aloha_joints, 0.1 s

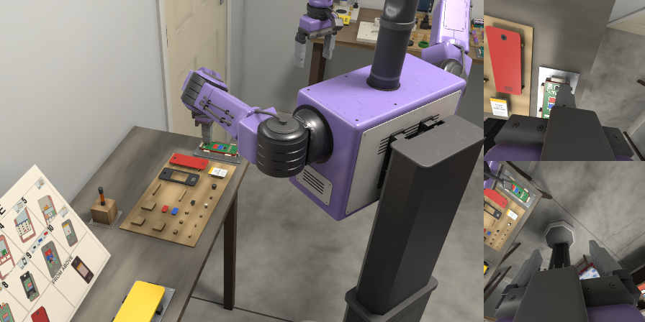R joints 144 42 60 116 97 101 -150, 397 -139 358, 0 0 -100, 0 -100 0, 94. L joints 89 4 55 47 94 75 -124, 619 80 37, 1 0 -100, 64 -77 0, 0. Torso joints 836. Base. Camera -523 771 962, 64 -47 -61, -57 -82 3
[1.552, 0.076, 0.954, 0.823, 1.636, 1.313, -2.165, 0.00, 2.511, 0.732, 1.053, 2.019, 1.692, 1.771, -2.622, 1.00, 0.836, 0.000, 0.000, 0.000]

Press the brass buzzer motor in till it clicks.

[1.531, 0.065, 0.952, 0.794, 1.639, 1.314, -2.180, 0.00, 2.506, 0.726, 1.052, 2.008, 1.693, 1.772, -2.628, 1.00, 0.835, 0.000, 0.000, 0.000]
